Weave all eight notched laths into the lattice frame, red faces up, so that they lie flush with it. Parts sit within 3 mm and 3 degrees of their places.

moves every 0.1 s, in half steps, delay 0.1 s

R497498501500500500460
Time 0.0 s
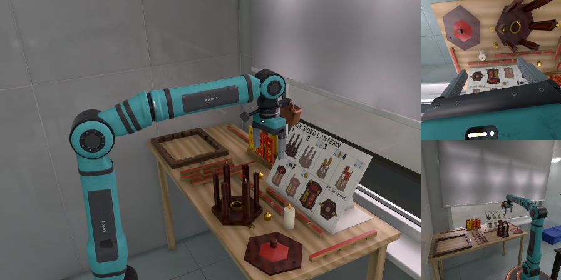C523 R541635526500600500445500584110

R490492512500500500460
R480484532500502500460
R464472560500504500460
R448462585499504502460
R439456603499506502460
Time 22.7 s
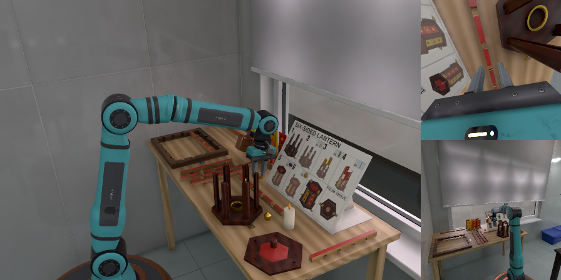C523 R537687576487599495410486458030

hold
hold
R496498502
hold
R495498504
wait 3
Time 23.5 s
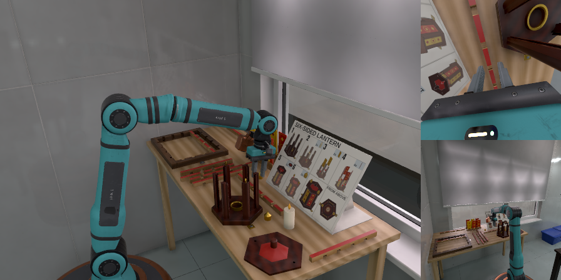C523 R537687576487599495410486458030

R498520499500500500495
R498542499
R500566500
R500574500
R497572501
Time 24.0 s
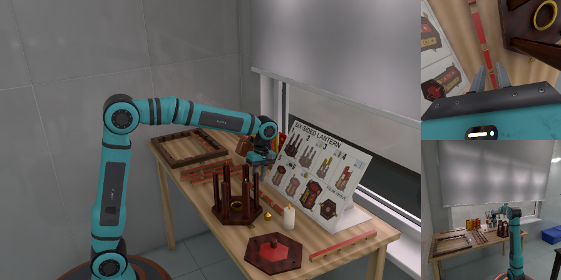C523 R537694576487599494410486459025

R497564501
R497550501
R497536501
R498520499
hold
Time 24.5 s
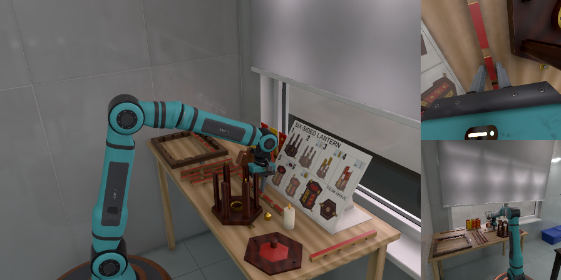C523 R537706576487599494410486459025

hold
R497498501498500499475
hold
hold
hold
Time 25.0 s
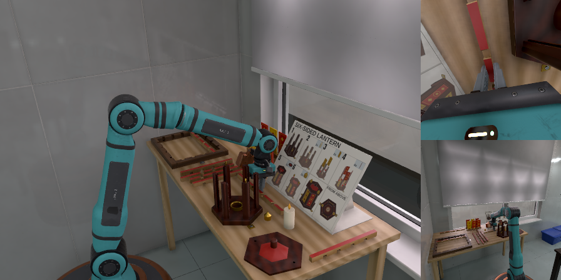C523 R537707576487599494410486459013

hold
hold
R499470502
R499440502
R496400502
R491374506
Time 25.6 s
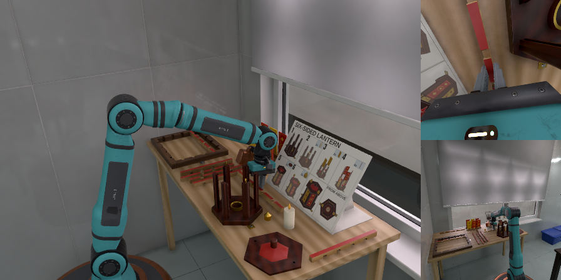C523 R537702576487599494410486459013

R483362515
R476358527
R463364540501500498500
R452372553
R439384566
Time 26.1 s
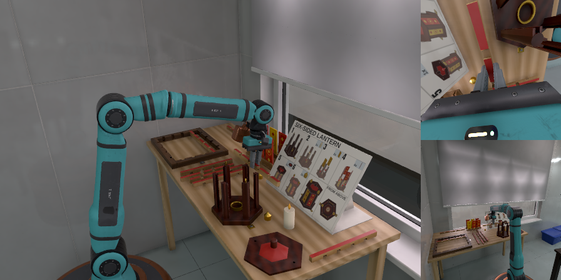C523 R533675581488599494410486459013

R431398579501500498500
R422420590
R413444599500500496500
R407470605
R404492607502500497500
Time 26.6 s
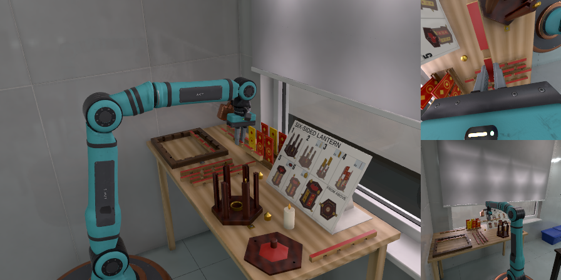C523 R518657598490599494410488459013

R403510609502500497500
R403522609
R405528608502500497500
R405534608502500497500
R406538606
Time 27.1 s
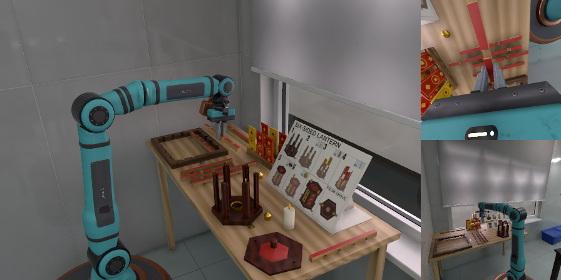C523 R499660620493600494409491459013

R405540605502500497500
R406540606504500498500
R406540606504500498500
R407542605504500498500
R407542605502500497500
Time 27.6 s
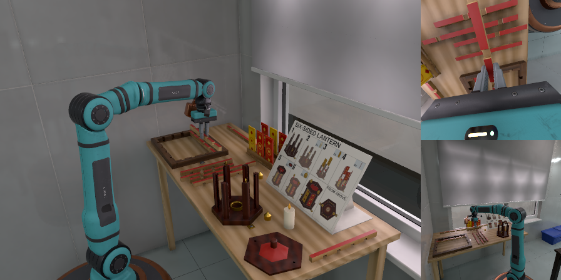C523 R480668642495600495409493458013

R407542605502500497500
R406542606502500497500
R406542606
R407540605502500497500
R407540605
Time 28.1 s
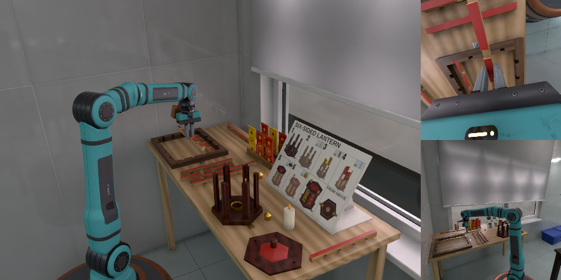C523 R461677664498600495409496459013

R407542605502500497500
R408546603
R413552599502500497500
R424560587
R438566572
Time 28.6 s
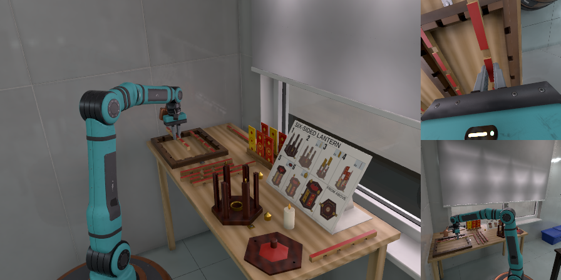C523 R442686686501600496409499459013

R459562545503500499500
R478552524
R493532507
hold
hold
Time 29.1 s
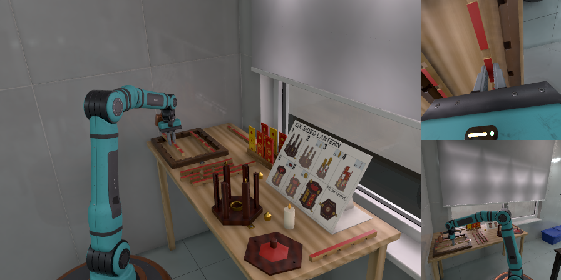C523 R435697694501600497409500459013

hold
hold
hold
R500496496
R502496494
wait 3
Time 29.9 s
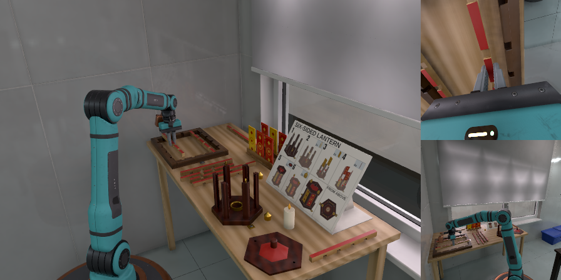C523 R436697693501600497409500459013

hold
R498504499
R497510501
R497518501
R496518502
R497518501503500502500
R499516502
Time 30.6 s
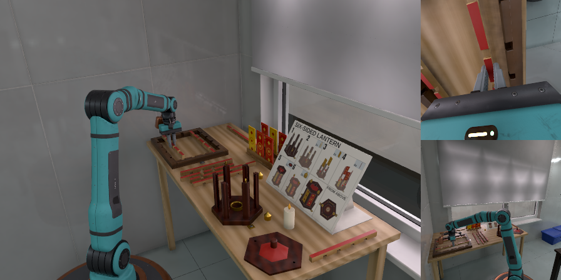C523 R435701694501600497409500459013

R501516498506500502500
R499516497
R499516497
R499514497
hold
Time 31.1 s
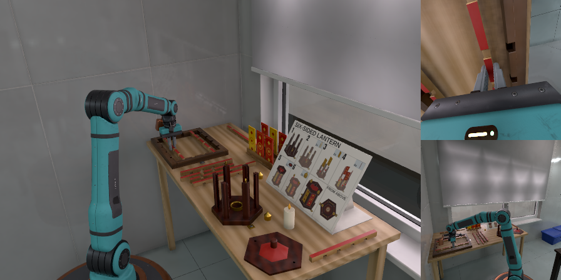C523 R435705694500600500409500458013

hold
hold
R499500497500500500517
hold
hold
hold
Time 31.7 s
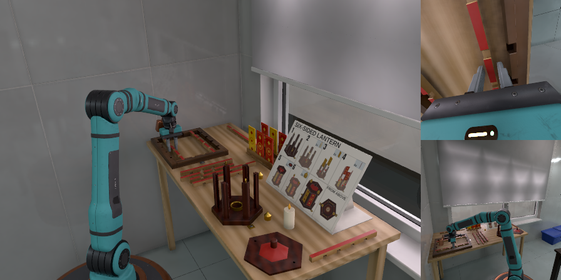C523 R435706694500600500409500459030

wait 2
R499470497
R503444495500502500500
R519422474500514500500
R538422448500526500500
R556440427500540500500
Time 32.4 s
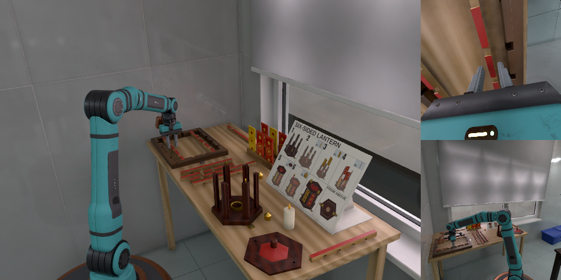C523 R436699693500600500408500460030

R564458415500546500500
R567476410500550500500
R568486408500550500500
R568490408500550500500
R570492409500550500500
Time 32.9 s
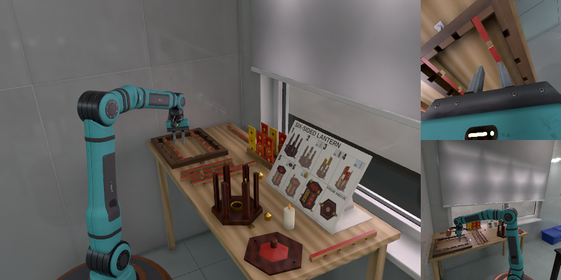C523 R449691677499600500400499490030

R570492409498550499500
R570492409499548497500
R568492408499548497500
R568492408501548498500
R568492408500550500500
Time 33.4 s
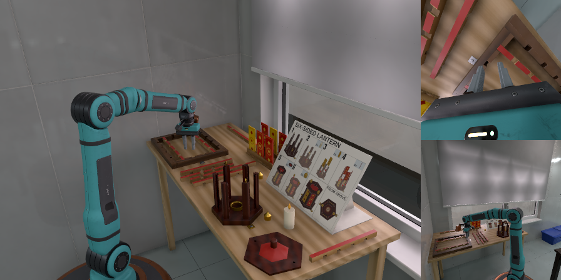C523 R464690657500600500404500529030

R570494409500550500500
R570494409498550499500
R570492409498550499500
R568492408498548499500
R569492411498548499500
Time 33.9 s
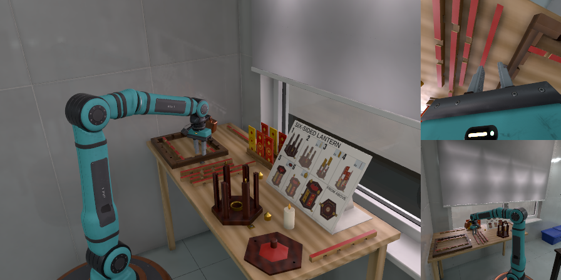C523 R479689639499600500421499561030

R569494411498550499500
R569492411498550499500
R565494413499548497500
R559492422499542497500
R546494439499532497500
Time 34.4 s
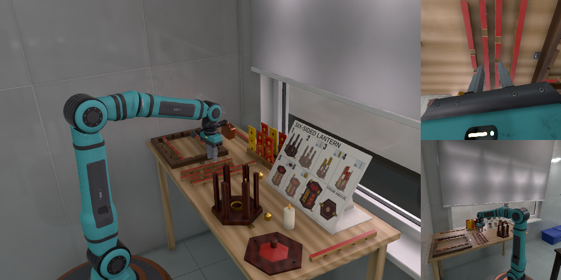C523 R491688622499600500444499583030

R532494457498522499500
R517496477500512500500
hold
hold
R498498499
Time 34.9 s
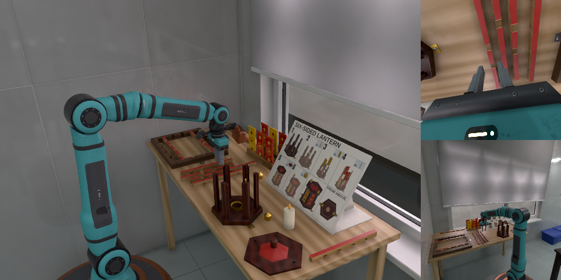C523 R498687613500600501458499591030

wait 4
R499498502
hold
hold
R498498499
hold
hold
R498520499
R498544499
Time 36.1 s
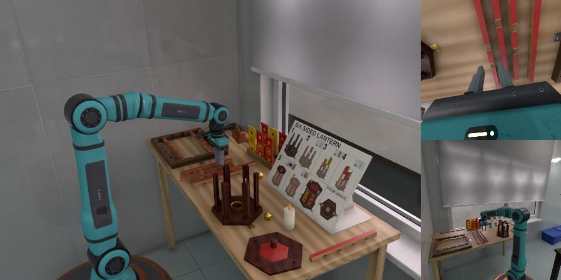C523 R498687614500600500458499591030

R498568499
R498576499
R498572499
R498564499
R498550499
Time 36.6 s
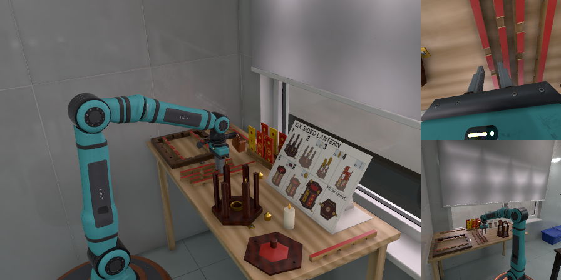C523 R498700614500600500458499591030

R498536499
R498520499
R498508499
hold
R498498499498500499470
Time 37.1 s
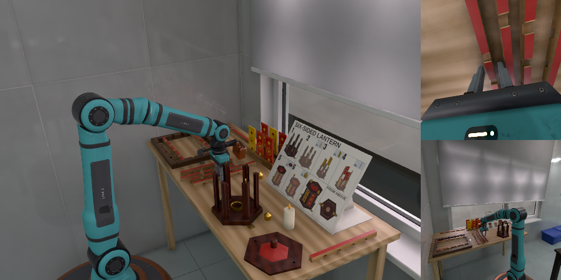C523 R498707614500600500458499591030

R498498499
hold
hold
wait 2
R498474499
R496450502
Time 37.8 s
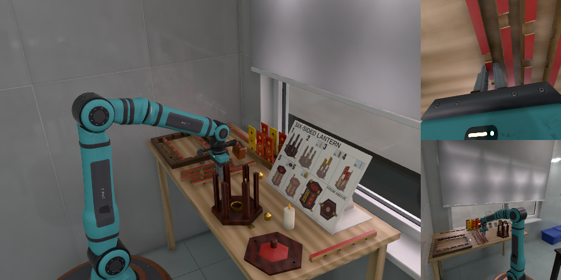C523 R498707614500600500458500591013

R488420519
R478410543
R463424574
R451446597501500503500
R443470613
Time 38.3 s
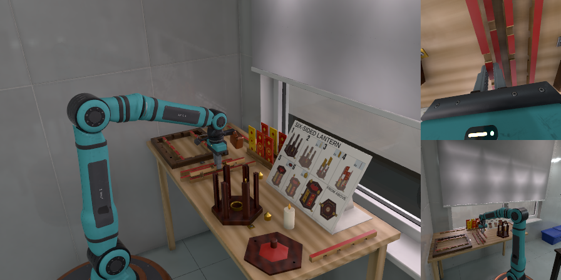C523 R494693621500600500458501591013

R439484618
R438490620501500503500
R436492620
R437494621
R436494620501500503500
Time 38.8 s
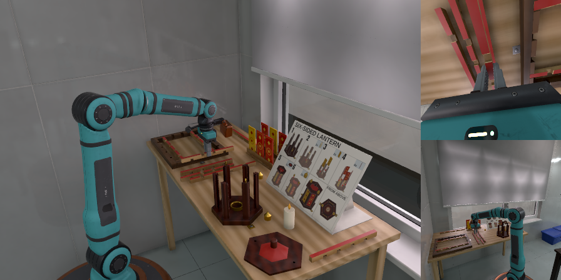C523 R483690643499600499458500591013

R438494620
R437494618
R438494620
R438494620501500503500
R439500618
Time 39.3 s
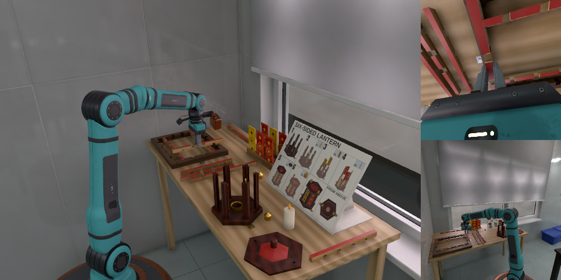C523 R470689668498600499458500591013

R440508613
R446522601
R456534584
R471540553
R486536526
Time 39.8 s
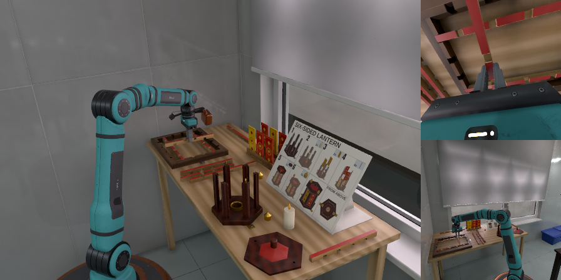C523 R459692691497600498458500591013

R496522507
hold
hold
R499498497
hold
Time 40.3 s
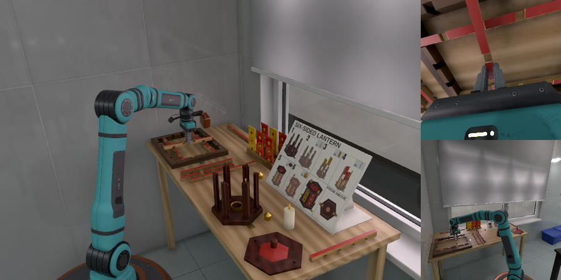C523 R457697694497600499458500591013

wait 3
R500496496
hold
hold
R503504499
R504510500
R506518502
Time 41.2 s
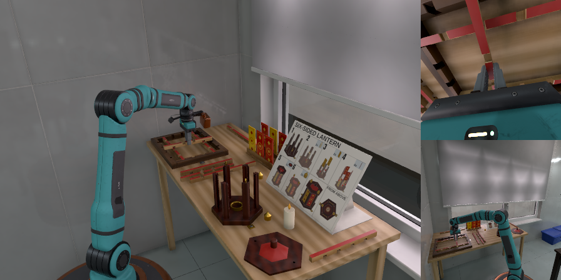C523 R457698694497600499458500591013

R507518500
R506518499501500498500
R503516499503500495500
R499516497
R499516497502500494500
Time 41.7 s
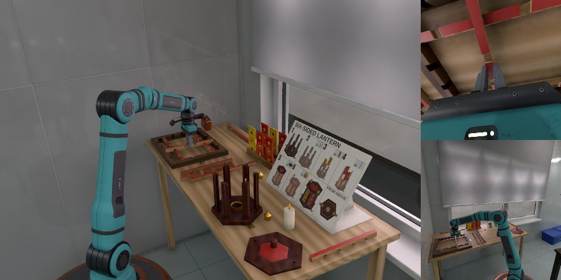C523 R459702695498600499458500591013

R499516497
R499514497
R499510497
hold
hold
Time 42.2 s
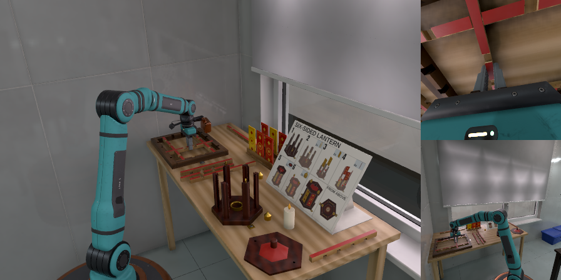C523 R459705695500600500458500591013

hold
R499500497500500500517
hold
hold
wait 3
R499474497
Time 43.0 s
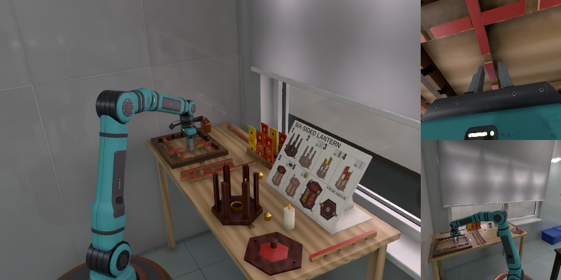C523 R458706695500600500458500591030

R502450494
R508426472
R520418446
R530432415
R540450393
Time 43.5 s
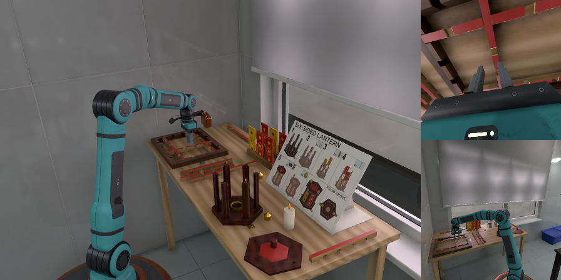C523 R460695690500600500458500591030

R543472380
R544482374
R544486374
R544488374
R544490374
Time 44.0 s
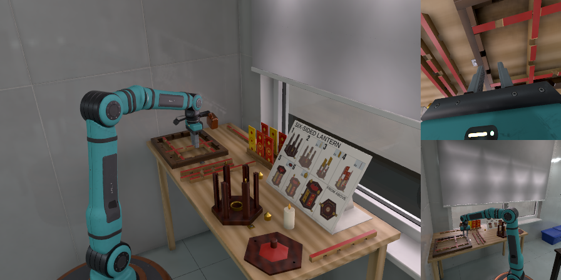C523 R469690666500600500458500591030

R544490374
R545488372
R546490375
R543490383
R538490396
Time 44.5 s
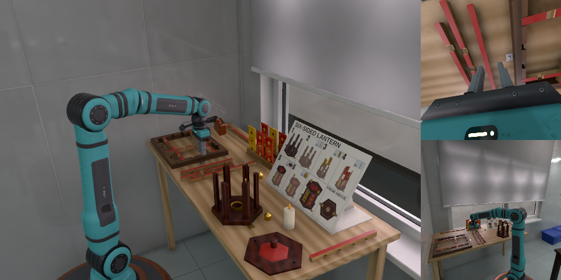C523 R480688638500600501458499591030

R527492420
R518494445
R509496470
R504498486
hold
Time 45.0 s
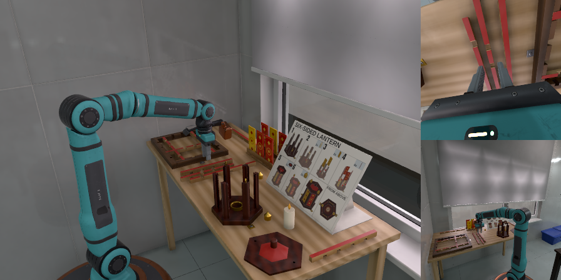C523 R484687627500600500458500591030

hold
hold
R498520499500500500494
R498544499
R497568501
R499576502
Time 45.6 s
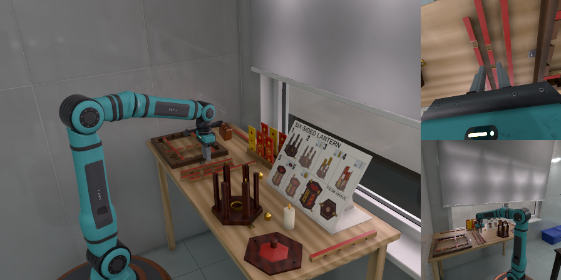C523 R484690627500600500458500591024

R498572499
R498562499
R499548497
R498536499
R498522499
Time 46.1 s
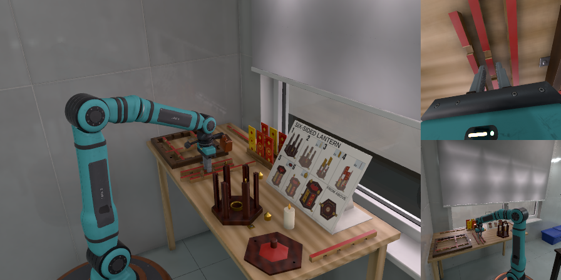C523 R484704627500600500458500591024

R498510499
hold
R501498498500500500476
hold
hold
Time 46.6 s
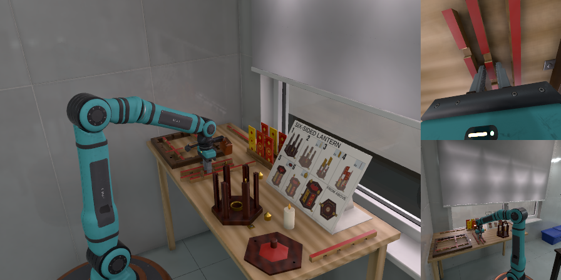C523 R484707627500600500458500591016

R498498499
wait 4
R498498499
hold
hold
R498476499
R498450503
R490422520
R479410544
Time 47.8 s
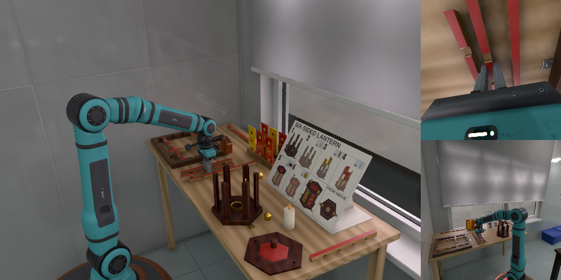C523 R484705627500600500458500591013

R468424577
R457444601499500502500
R452470616
R451484623501500503500
R449490624
